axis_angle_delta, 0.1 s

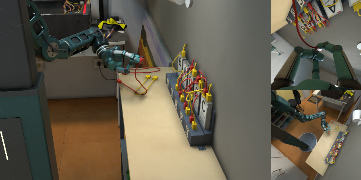R 205 -421 167, -62 -78 5, 37 -24 90, 12, tips 0 15 119, 12 7 150, -12 7 150. Base. Camera -957 -283 688, 87 -10 -48, -11 -99 0

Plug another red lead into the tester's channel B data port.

position: -0.1 0.0 1.3; rotation: 0.22 0.78 0.59 9.6; gripper: 0.0; thumb: 0.0 0.0 0.0; index: -2.0 -1.2 -1.4; middle: 2.0 -1.2 -1.4
base: 0.0 0.0 0.0
